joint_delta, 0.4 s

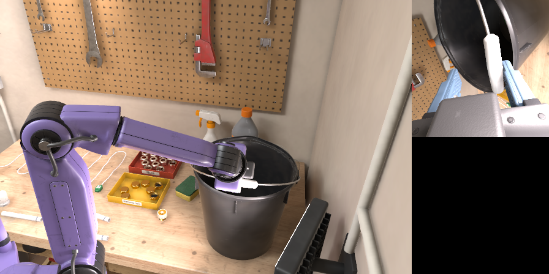R joints 28 -8 -3 117 54 56 -3, 481 -44 323, 52 52 -67, -47 -47 -74, 64. Camera 98 -539 796, 45 73 -52, 85 -52 0

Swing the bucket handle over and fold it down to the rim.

R427505524358342545704460
